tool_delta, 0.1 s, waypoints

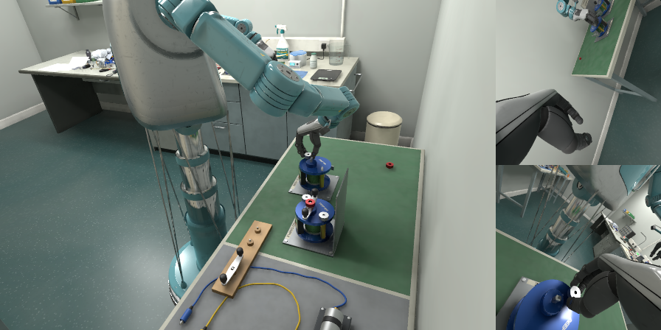R 147 557 919, 0 100 -1, -69 0 72, 16, tips 14 31 124, 24 62 124, 6 62 125. L 69 446 1499, 24 94 24, -70 0 72, 11, tips 16 -28 124, 16 -65 125, 6 -43 74. Base. Camera 656, -5 53 84, 100 9 0

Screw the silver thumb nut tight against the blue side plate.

R501500499500500511486t502515496i499495499m500493498 L499500500499500499500t500500500i500501500m500500499 B500500500
